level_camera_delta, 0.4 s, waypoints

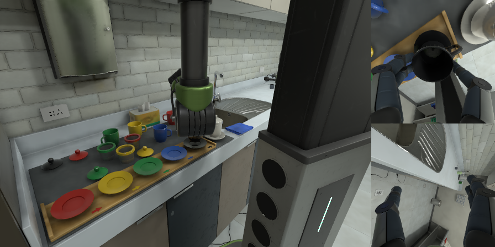R 510 229 1047, 17 52 83, 11 -85 51, 126, tips 0 -75 146, 12 74 147, -12 74 147. L 42 359 804, 0 100 0, 99 0 14, 67, tips 0 42 145, 12 -42 147, -12 -41 147. Base. Camera 482, 0 39 92, 100 1 0

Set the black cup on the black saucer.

R500499499i500500500m500500500 L500514498500500500486t500482497i500516498m500515498 B500500500
